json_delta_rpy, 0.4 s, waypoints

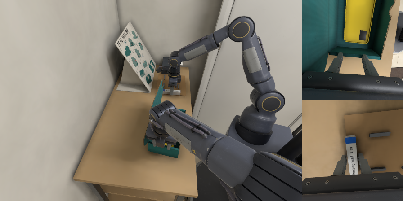R 513 -281 25, 0 -1 -100, 20 -98 1, 30. L 458 130 84, 1 -11 -99, -100 -7 0, 48. Base. Camera 387 474 680, 23 -68 -70, -95 -33 0

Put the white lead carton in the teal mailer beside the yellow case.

{"right": {"position": {"x": -0.3, "y": 0.7, "z": 0.0}, "rotation": {"roll": 0.1, "pitch": -0.1, "yaw": 0.0}, "grip": 0.24}, "left": {"position": {"x": -0.3, "y": 0.5, "z": -10.4}, "rotation": {"roll": 0.3, "pitch": 0.2, "yaw": 0.3}}}
